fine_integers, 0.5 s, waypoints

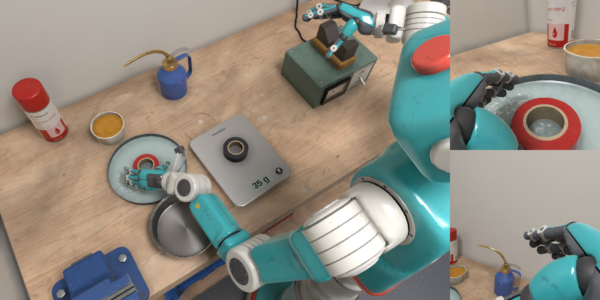R 324 -36 1250, 22 79 -57, 94 -1 35, 63, tips 10 -8 81, 14 69 82, 3 70 83, -8 70 80, -19 69 68. L 436 293 915, 75 -14 -64, -30 -94 -14, 63, tips 10 17 76, 14 -79 77, 3 -79 77, -8 -80 75, -19 -77 61. Camera -7 374 1702, 42 -29 -86, -53 -85 2
32426,-3626,124973,-16123,-18984,-11819,6340,983,-761,8133,1394,6941,8211,259,6984,8272,-829,7005,8028,-1858,6864,6761,43571,29325,91459,27978,-5218,13257,6340,1013,1716,7631,1365,-7869,7657,292,-7930,7726,-841,-7978,7502,-1880,-7690,6127

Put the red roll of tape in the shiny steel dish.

32350,-3653,124995,-16114,-18991,-11837,6340,982,-761,8133,1394,6941,8211,259,6984,8273,-830,7005,8029,-1858,6863,6762,45258,28867,90020,27931,-5335,13221,6340,1072,1685,7665,1397,-7872,7659,297,-7920,7730,-835,-7975,7506,-1870,-7728,6157
